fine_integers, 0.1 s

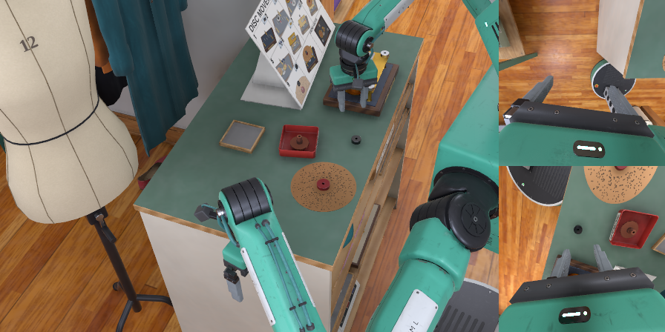R 465 -115 129, -1 -1 -100, 71 70 -2, 46. L 348 488 224, 0 0 -100, 0 -100 0, 110. Base. Camera -75 965 1209, 44 -52 -73, -82 -57 -9
46460,-11492,12920,-12129,-28905,219,4628,34817,48839,22385,31402,-9,-41,11000,0,0,0

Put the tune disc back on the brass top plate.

45888,-6501,11349,-8118,-30270,119,4628,34804,48818,22399,31404,-8,-17,11000,2,8,2
